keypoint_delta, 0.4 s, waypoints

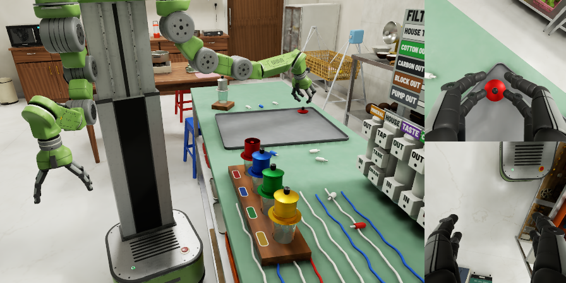R -477 518 799, 0 100 0, 92 0 40, 126, tips 18 -74 147, 18 74 147, -18 74 147, -18 -74 147. L 466 499 1568, 33 87 37, 73 1 -68, 30, tips 19 23 147, 18 -23 147, -18 -23 147, -18 23 147. Base. Camera 579, -2 42 91, 100 4 0

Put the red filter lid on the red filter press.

R500500500500500500500500500 L500537499501498500501499500i500500500m500500500r500500500 B500500500
